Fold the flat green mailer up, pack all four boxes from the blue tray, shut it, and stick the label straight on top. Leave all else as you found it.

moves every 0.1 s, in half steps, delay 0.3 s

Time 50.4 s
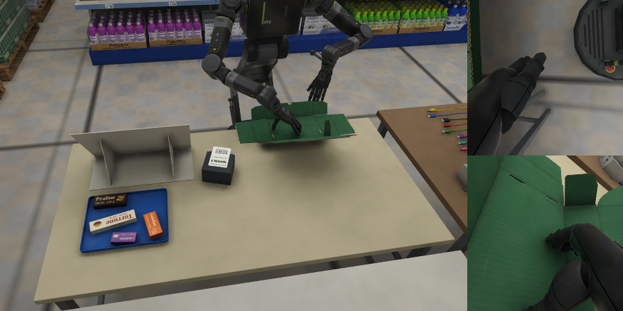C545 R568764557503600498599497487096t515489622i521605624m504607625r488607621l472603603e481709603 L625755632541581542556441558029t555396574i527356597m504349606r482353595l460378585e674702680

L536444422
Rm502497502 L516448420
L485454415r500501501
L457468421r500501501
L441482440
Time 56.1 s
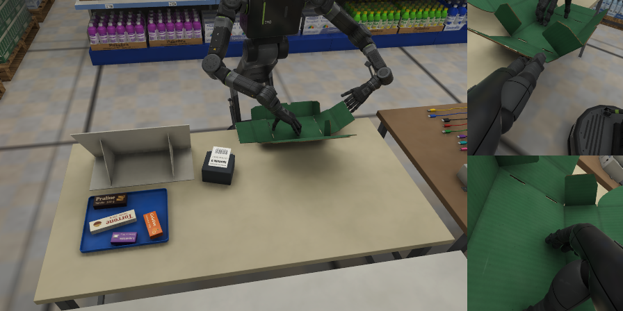C545 R568764557502600498599497487096t515489622i521605624m504606625r488607621l472603603e481709603 L647752611446576537554498584028t555396574i526358598m504349606r483356599l461378585e675702686

L397488478r500498497e489514481
L402506478r500500499
L425512483i501502501r500501501
L495502497i500503503
L562488511i500500499m500498497
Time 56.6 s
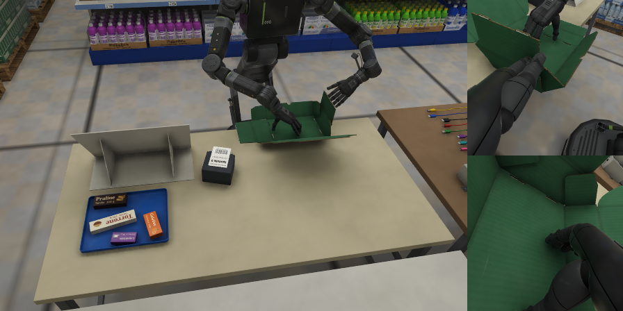C545 R568764557502600498599497487096t515489622i521605624m504606625r488607621l472603603e481709603 L623744606446576537554498584029t555396574i527356597m504349606r483354596l461378585e673704683

L585488517i499498498m500497496
L573498514
L563506512i500499498
L560504512i500500499
L563502512i501500500
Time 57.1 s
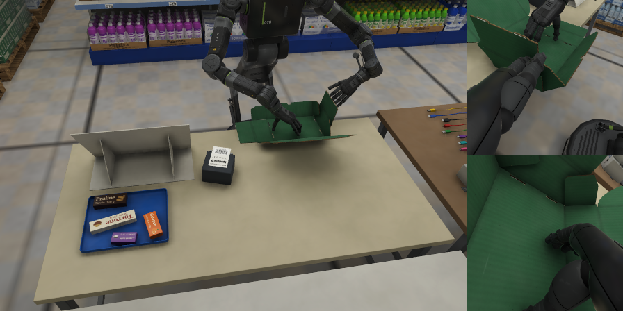C545 R568764557502600498599497487096t515489622i521605624m504606625r488607621l472603603e481709603 L633744608446575537554498584028t555396574i527356597m504350606r483355597l461378585e675702686

L566500512i500500501
Rt500504501 L563500512
L560494512
L548460504
L522426492499498498500e518462503
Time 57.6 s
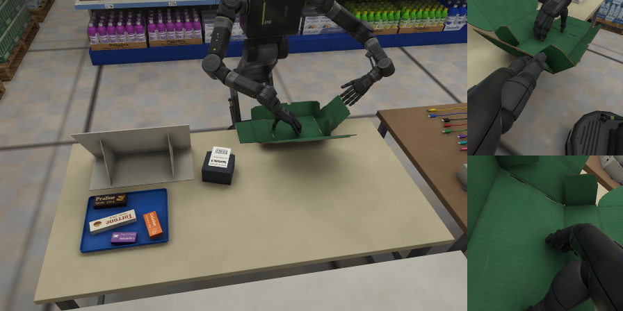C545 R568764557502600498599497487096t515489622i521605624m504606625r488607621l472603603e481709603 L650744612445575537554498584029t555396574i527356597m504349606r483355597l461378585e677699688

L472432474491490489500
Rt500503500 L428458456483480477500
L403480451478474474500
L397484451475472474500
L393492458474470472500
